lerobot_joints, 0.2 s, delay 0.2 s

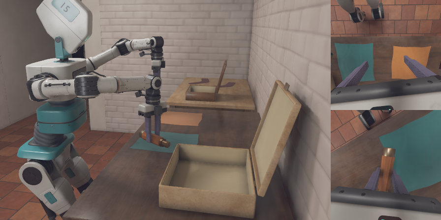R joints 101 35 -102 83 -80 86 -90, 528 -195 913, -1 0 -100, 68 73 -1, 39. L joints 119 32 -103 79 -67 97 -134, 513 187 1058, 0 0 -100, 0 100 0, 128. Torso joints 321. Base. Camera 667 -1469 1416, -6 96 -28, 100 7 0
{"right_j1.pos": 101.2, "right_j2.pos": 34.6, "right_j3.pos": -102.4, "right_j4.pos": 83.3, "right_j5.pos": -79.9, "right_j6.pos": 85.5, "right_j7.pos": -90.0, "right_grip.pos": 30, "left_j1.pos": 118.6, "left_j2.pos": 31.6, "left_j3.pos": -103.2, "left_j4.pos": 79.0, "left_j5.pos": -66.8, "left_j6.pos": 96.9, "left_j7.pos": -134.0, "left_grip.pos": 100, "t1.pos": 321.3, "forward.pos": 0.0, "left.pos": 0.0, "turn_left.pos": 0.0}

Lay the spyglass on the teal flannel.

{"right_j1.pos": 98.1, "right_j2.pos": 16.8, "right_j3.pos": -99.1, "right_j4.pos": 65.0, "right_j5.pos": -80.0, "right_j6.pos": 87.4, "right_j7.pos": -116.9, "right_grip.pos": 23, "left_j1.pos": 118.6, "left_j2.pos": 31.7, "left_j3.pos": -103.2, "left_j4.pos": 79.0, "left_j5.pos": -66.8, "left_j6.pos": 96.9, "left_j7.pos": -134.1, "left_grip.pos": 100, "t1.pos": 321.4, "forward.pos": 0.0, "left.pos": 0.0, "turn_left.pos": 0.0}
